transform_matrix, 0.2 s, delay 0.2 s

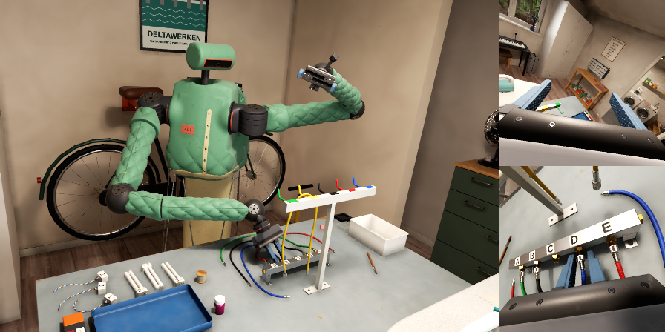R 550 456 42, 34 60 -73, 61 -73 -31, 22. L 448 501 687, 99 -11 -7, -9 -95 29, 110. Camera 1736 471 784, -94 -13 -31, -16 98 8
right matrix: 0.714 0.614 0.337 0.550 0.342 -0.725 0.598 0.456 0.611 -0.312 -0.728 0.042; gripper: 0.022
left matrix: 0.102 -0.087 0.991 0.448 0.282 -0.953 -0.112 0.501 0.954 0.291 -0.072 0.687; gripper: 0.110

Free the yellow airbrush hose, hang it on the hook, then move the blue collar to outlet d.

right matrix: 0.491 0.618 0.614 0.549 0.609 -0.747 0.265 0.456 0.623 0.244 -0.743 0.043; gripper: 0.008
left matrix: 0.102 -0.089 0.991 0.448 0.283 -0.952 -0.114 0.503 0.954 0.292 -0.072 0.686
